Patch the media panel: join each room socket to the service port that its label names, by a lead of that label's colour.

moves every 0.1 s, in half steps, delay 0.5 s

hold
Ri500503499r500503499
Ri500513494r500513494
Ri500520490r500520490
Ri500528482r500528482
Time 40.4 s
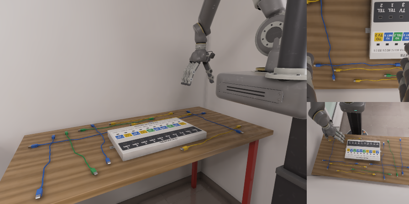C513 R567527500500600500408500461152t500408676i530590678m500590678r470590678e578395424

Ri500522485r500522485
Ri500515489r500515489
Ri500507494r500507494
hold
Ri500501499r500501499
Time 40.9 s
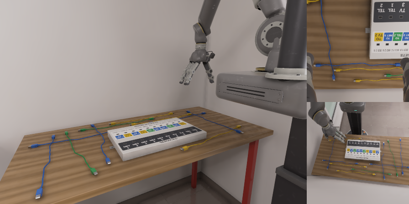C513 R567527500500600500408500461152t500407676i530614666m500590678r470614666e578395424

R495494496
R483484490497500500500i500503497r500503497
R461474477495502496500i500504496r500504496
R435468463492502496500
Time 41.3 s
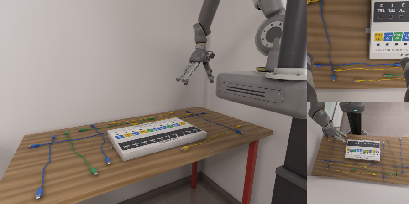C513 R567527500500600500408500461152t500407676i530621660m500590678r470621660e578395424

R416466453489502496500i500503497r500503497
R406466447489502496500
R406470447489500496500
R405470446488500494500i500503497r500503497
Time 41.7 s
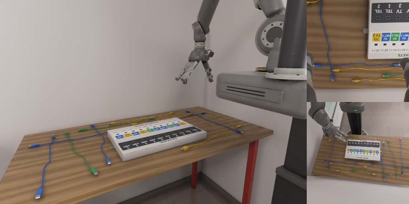C513 R561523496501600498408500461152t500407676i530621660m500590678r470621660e578394422

R405472446488500494500
R404474447489500496500i500503497r500503497
R406474447488498497500i500503497r500503497
R405474446486498495500i500503497r500503497e456516498
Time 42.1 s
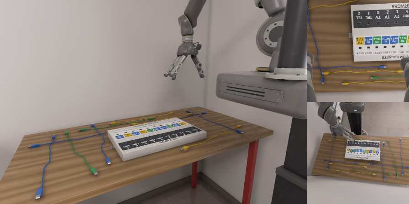C513 R541516485505599490407501462152t500407676i530620661m500590678r470620661e574393417

R410478449488498494500i500503497r500503497
R417484455488496494500i500503497r500503497
R439492468488496497500
R464500482490498497500i500505496r500505496
